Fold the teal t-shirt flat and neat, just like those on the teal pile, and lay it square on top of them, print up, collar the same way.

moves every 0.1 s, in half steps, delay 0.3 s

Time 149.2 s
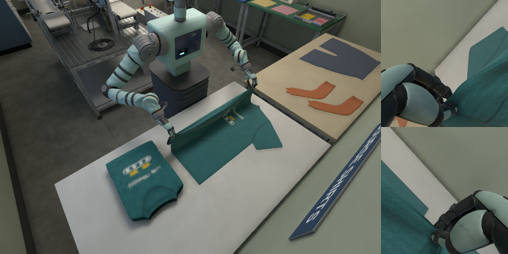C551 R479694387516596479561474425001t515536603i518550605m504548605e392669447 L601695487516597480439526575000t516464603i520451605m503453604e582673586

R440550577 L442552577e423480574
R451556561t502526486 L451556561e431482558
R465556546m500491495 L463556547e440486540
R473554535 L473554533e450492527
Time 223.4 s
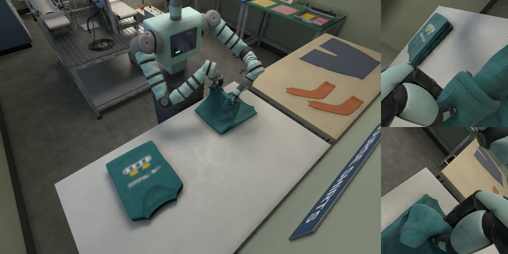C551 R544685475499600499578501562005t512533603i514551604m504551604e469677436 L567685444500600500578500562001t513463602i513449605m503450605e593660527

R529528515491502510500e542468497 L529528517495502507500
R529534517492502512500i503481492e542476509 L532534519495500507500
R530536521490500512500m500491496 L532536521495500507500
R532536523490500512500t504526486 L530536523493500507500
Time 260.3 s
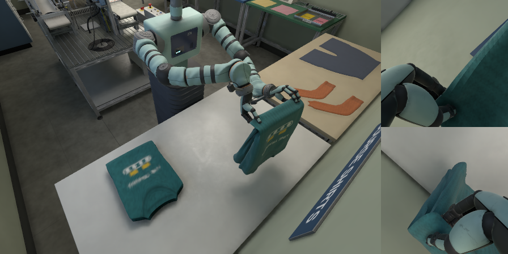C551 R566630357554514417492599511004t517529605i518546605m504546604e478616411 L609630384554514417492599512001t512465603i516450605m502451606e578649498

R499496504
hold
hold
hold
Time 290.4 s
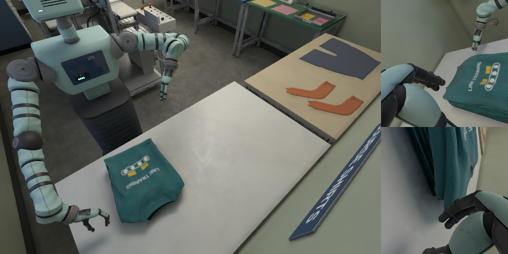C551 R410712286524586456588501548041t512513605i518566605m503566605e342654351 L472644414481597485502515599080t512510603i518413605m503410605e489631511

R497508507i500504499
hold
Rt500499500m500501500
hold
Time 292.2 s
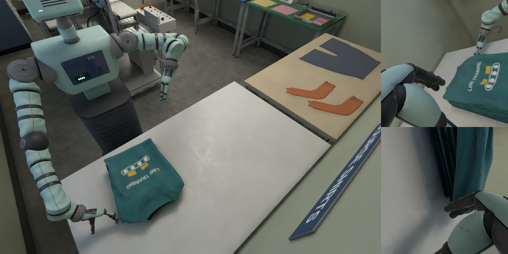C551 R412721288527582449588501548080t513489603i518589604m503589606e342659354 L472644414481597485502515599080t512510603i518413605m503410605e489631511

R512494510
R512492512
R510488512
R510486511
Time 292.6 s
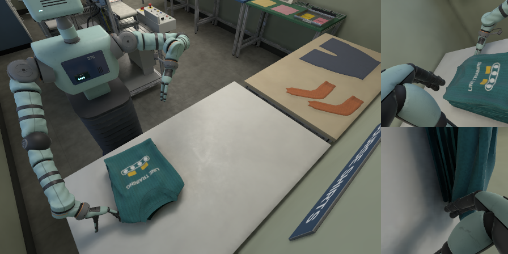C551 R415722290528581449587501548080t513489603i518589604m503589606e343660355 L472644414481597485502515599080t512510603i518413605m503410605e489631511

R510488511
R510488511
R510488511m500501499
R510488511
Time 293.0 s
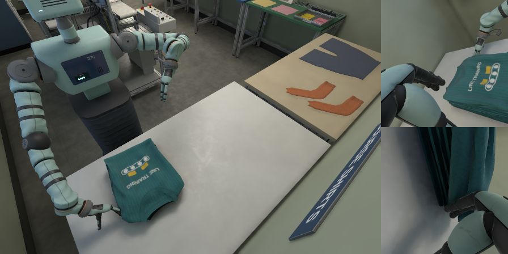C551 R418720292528581449587501549080t513489603i518589604m503589606e343661355 L472644414481597485502515599080t512510603i518413605m503410605e489631511

R510488509m500502499
R508490509
R508490509
R505492507m501503500
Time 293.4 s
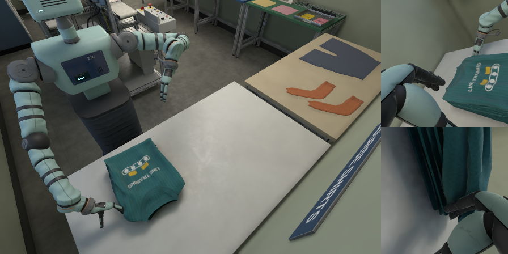C551 R420719294528581449587501548080t513490603i518589604m503588605e342661355 L472644414481597485502515599080t512510603i518413605m503410605e489631511

R505492507i500501500
Ri500502499
hold
hold
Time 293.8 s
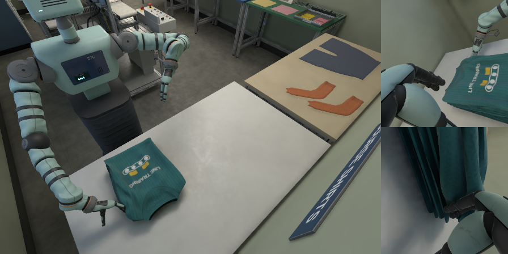C551 R422717295528581449587500548080t513489603i518588605m503589605e342661355 L472644414481597485502515599080t512510603i518413605m503410605e489631511

Rm500501499
hold
R494496501
R489496498
R485496494
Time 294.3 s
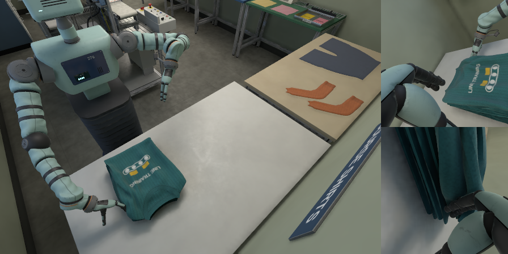C551 R423717295528581449587500548080t513489603i518589604m504590605e342661355 L472644414481597485502515599080t512510603i518413605m503410605e489631511

R483496493i500500501m500499500
R478494491502502502500m500499501
R476490490
R476488490502500502500
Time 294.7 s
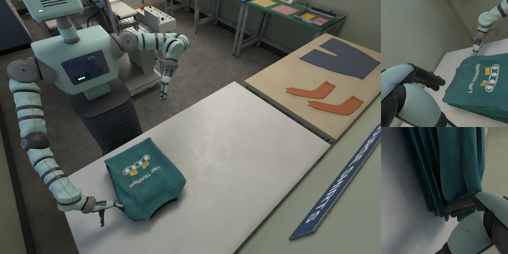C551 R421717295528581449587501549080t513489603i518590604m503591605e341661355 L472644414481597485502515599080t512510603i518413605m503410605e489631511

R476484490
R476480492e482488489
R477476494502500502500
R477472498
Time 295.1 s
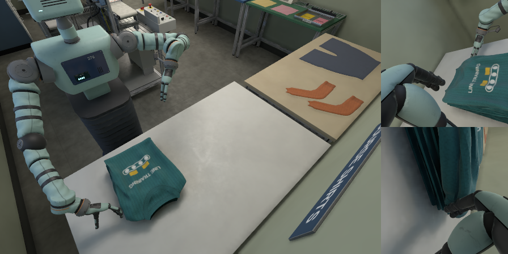C551 R416716292527582450588501548080t513490603i518588605m504590605e339660354 L472644414481597485502515599080t512510603i518413605m503410605e489631511

R480468501502500502500
R484466503504500501500
R488466504
R491466506
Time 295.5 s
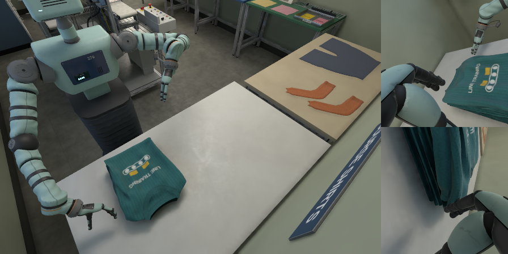C551 R411711290526583451588501548080t513490603i518588605m504590606e334658351 L472644414481597485502515599080t512510603i518413605m503410605e489631511

R491464506502500502500
R491466508
R493468509502500500500
R495470509502500500500
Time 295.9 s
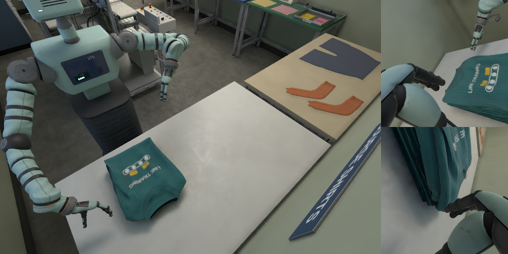C551 R409704291525584452588501548080t513490603i518588605m504590606e328656349 L472644414481597485502515599080t512510603i518413605m503410605e489631511

R497472509502500502500
R497474509502500502500
R497476509
R497480507502500500500
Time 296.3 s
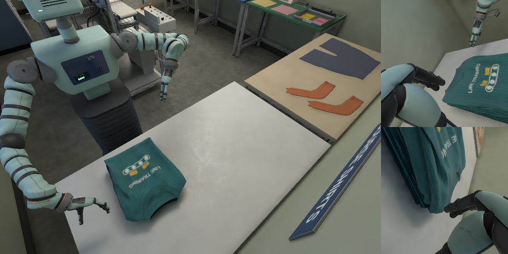C551 R408698292525585453588501548080t513490603i518588605m504590606e324653348 L472644414481597485502515599080t512510603i518413605m503410605e489631511

R497482507
R497486505
hold
hold
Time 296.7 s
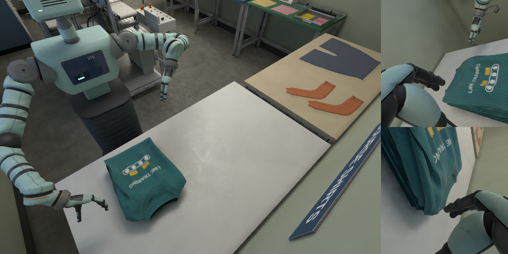C551 R408693294524586455588501548080t513490603i518588605m504590606e323651347 L472644414481597485502515599080t512510603i518413605m503410605e489631511

R498494502500498500500
R497484509498496502500
R496472513497494505500
R493464517495492505500
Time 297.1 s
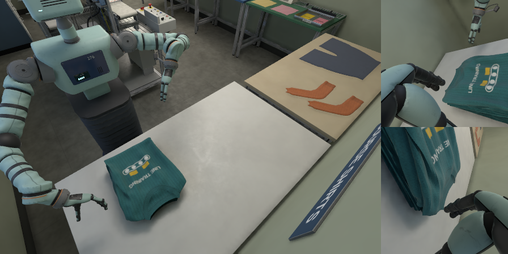C551 R408692294524586455588501548080t513490603i518588605m504590606e322651347 L472644414481597485502515599080t512510603i518413605m503410605e489631511

R493460519493490505500
R494456523491490506500
R494450527491488508500
R495448531491486508500
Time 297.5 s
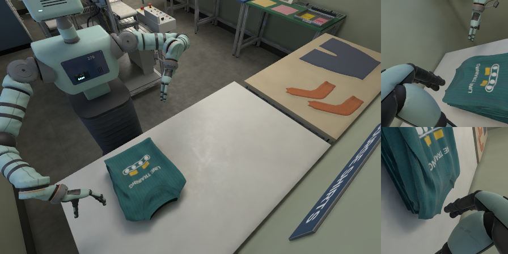C551 R407686297523585453585505552080t513490603i518588605m504590606e320648346 L472644414481597485502515599080t512510603i518413605m503410605e489631511

R496446535491486508500
R496442539491486510500
R497442541489486510500
R499440545488484510500
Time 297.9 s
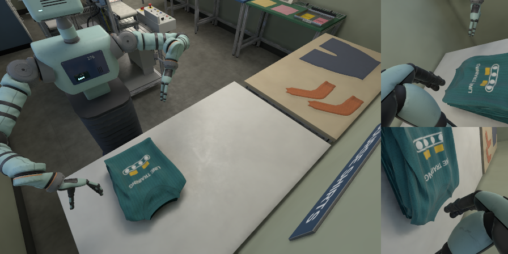C551 R406675303524583449579514559080t513490603i518588605m504590606e316643344 L472644414481597485502515599080t512510603i518413605m503410605e489631511

R500440549489482510500
R500440551489482510500
R503440552488484510500
R503440554488484512500
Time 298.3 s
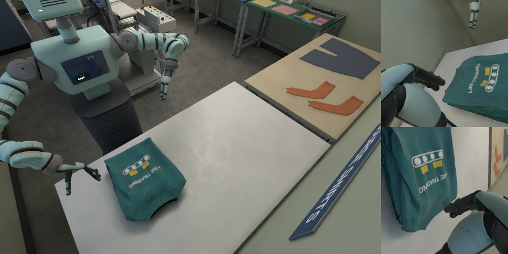C551 R406663312524579444570526566080t513490603i518588605m503590606e314635343 L472644414481597485502515599080t512510603i518413605m503410605e489631511

R503442556488482512500
R503444556488482510500
R505446556489484510500
R505450556489484510500
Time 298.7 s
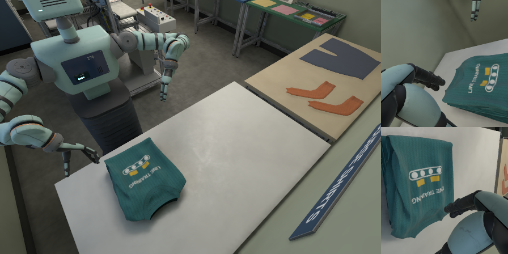C551 R406652322524576440561536571080t513490603i518588605m503590606e315627341 L472644414481597485502515599080t512510603i518413605m503410605e489631511

R505452556489484510500
R507456554489484510500
R507460552491486510500
R504464550491488508500
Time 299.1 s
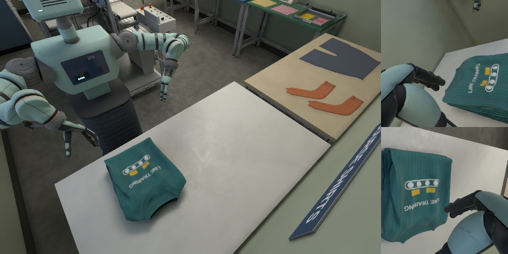C551 R408640334527572436548547574080t513490603i518588605m504590606e318618340 L472644414481597485502515599080t512510603i518413605m503410605e489631511

R506468546491488508500
R505472542493488507500
R504474538495490505500
R504480534495492505500
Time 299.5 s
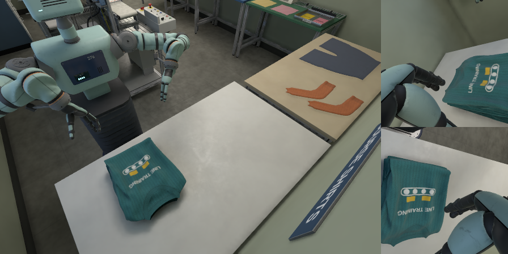C551 R409631346529569433536556574080t513490603i518588605m504590606e324609341 L472644414481597485502515599080t512510603i518413605m503410605e489631511

R503484528495494505500
R499488516496496503500
R497494507
hold
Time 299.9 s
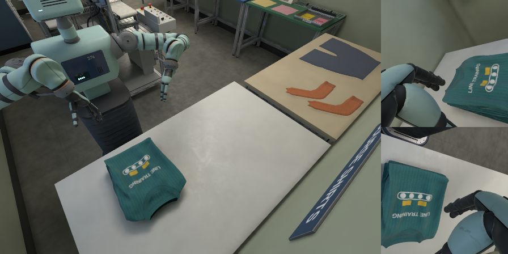C551 R411626355531566432527562573080t513490603i518588605m504590606e329603342 L472644414481597485502515599080t512510603i518413605m503410605e489631511

hold
hold
hold
hold
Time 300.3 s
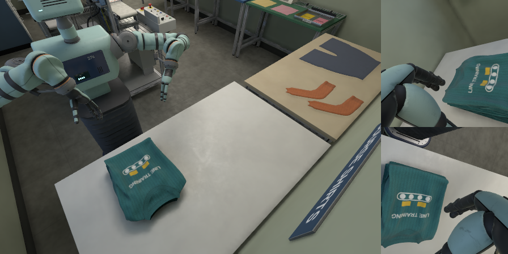C551 R411625356531566432526563573080t513490603i518588605m504590606e331601342 L472644414481597485502515599080t512510603i518413605m503410605e489631511

hold
hold
hold
hold
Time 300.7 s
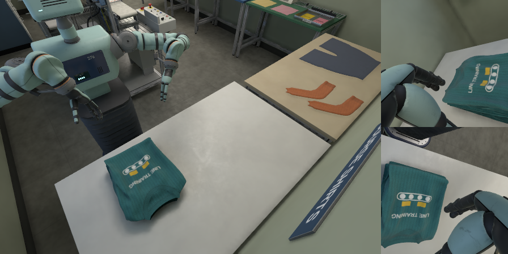C551 R411625356531566432526563573080t513490603i518588605m504590606e331601342 L472644414481597485502515599080t512510603i518413605m503410605e489631511

hold
hold
hold
hold
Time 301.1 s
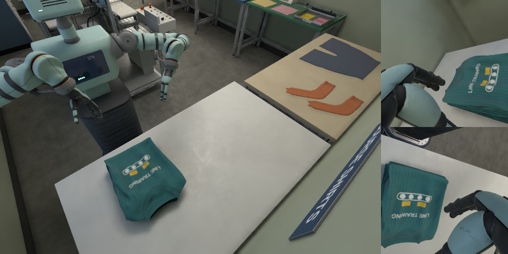C551 R411625356531566432526563573080t513490603i518588605m504590606e331602342 L472644414481597485502515599080t512510603i518413605m503410605e489631511

done
